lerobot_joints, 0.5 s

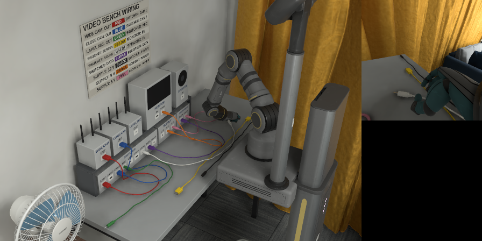R joints 31 46 8 114 98 -57 28, 354 -299 48, 31 -53 -79, -86 -51 0, 12, tips 14 22 91, 15 56 91, 6 37 62. Torso joints 590. Base. Camera -432 1396 1174, 46 -72 -52, -84 -54 0
{"j1.pos": 30.8, "j2.pos": 46.4, "j3.pos": 8.0, "j4.pos": 114.0, "j5.pos": 98.4, "j6.pos": -57.4, "j7.pos": 28.3, "grip.pos": 14, "thumb_x.pos": 13.9, "thumb_y.pos": 22.2, "thumb_z.pos": 90.5, "index_x.pos": 14.5, "index_y.pos": 56.1, "index_z.pos": 91.2, "middle_x.pos": 5.5, "middle_y.pos": 36.7, "middle_z.pos": 62.3, "t1.pos": 590.3, "forward.pos": 0.0, "left.pos": 0.0, "turn_left.pos": 0.0}

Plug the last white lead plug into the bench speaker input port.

{"j1.pos": 30.7, "j2.pos": 47.5, "j3.pos": 7.3, "j4.pos": 113.6, "j5.pos": 96.3, "j6.pos": -56.3, "j7.pos": 28.8, "grip.pos": 15, "thumb_x.pos": 13.9, "thumb_y.pos": 21.9, "thumb_z.pos": 90.5, "index_x.pos": 14.2, "index_y.pos": 56.2, "index_z.pos": 91.3, "middle_x.pos": 5.5, "middle_y.pos": 36.7, "middle_z.pos": 61.5, "t1.pos": 590.3, "forward.pos": 0.0, "left.pos": 0.0, "turn_left.pos": 0.0}
